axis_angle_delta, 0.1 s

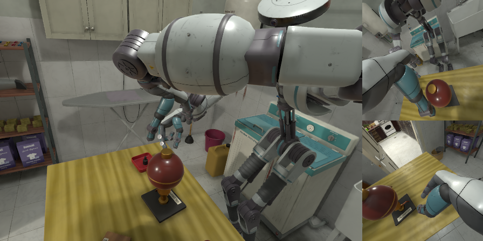R 558 20 150, 14 72 -68, 83 -46 -31, 12, tips 21 35 153, 23 81 155, 9 54 93. L 612 185 331, 1 0 -100, 85 52 1, 119, tips 22 23 146, 30 -139 148, 6 -140 149. Camera 777 709 639, -31 -83 -45, -95 31 9

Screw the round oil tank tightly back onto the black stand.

done
